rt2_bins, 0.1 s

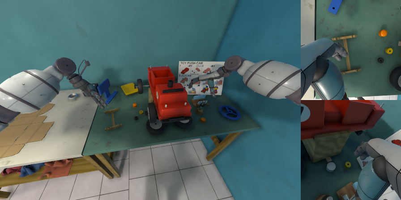R 752 -474 968, -10 3 -99, 81 58 -6, 119, tips 21 -30 142, 30 146 143, 6 146 144. L 701 209 999, -61 -62 -50, -51 -17 84, 119, tips 21 28 143, 30 -144 144, 5 -144 145. Base. Head -9 41. Camera 214 -13 1413, 74 -11 -66, -15 -99 0

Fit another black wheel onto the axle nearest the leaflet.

0 121 131 128 136 127 116 0 128 126 127 128 126 130 128 125 131 128 128 128 128 128 128 0 128 128 128 128 128 128 128 128 128 128 128 128 128 128
